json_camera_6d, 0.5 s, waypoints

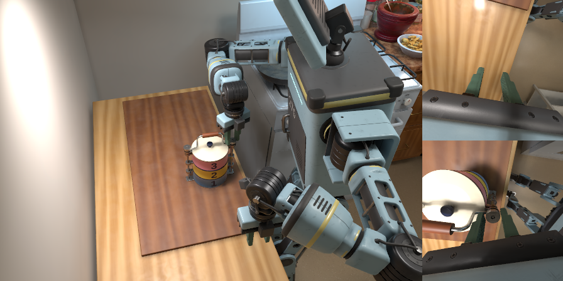R 76 -5 1321, 0 73 69, 83 -38 41, 31. L 122 254 946, 0 72 69, 98 -15 16, 35. Base. Camera 1097, 0 -72 -69
{"right": {"position": [0.076, -0.005, 1.321], "rotation": [-0.562, -0.569, 0.601, 0.827, -0.382, 0.411], "gripper": 0.031}, "left": {"position": [0.122, 0.254, 0.946], "rotation": [-0.218, -0.673, 0.707, 0.976, -0.152, 0.155], "gripper": 0.035}, "base": [0.000, 0.000, 0.000]}

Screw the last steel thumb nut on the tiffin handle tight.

{"right": {"position": [0.076, -0.008, 1.319], "rotation": [-0.991, 0.084, -0.101, -0.131, -0.679, 0.722], "gripper": 0.031}, "left": {"position": [0.122, 0.254, 0.946], "rotation": [-0.218, -0.672, 0.707, 0.976, -0.153, 0.155], "gripper": 0.035}, "base": [0.000, 0.000, 0.000]}
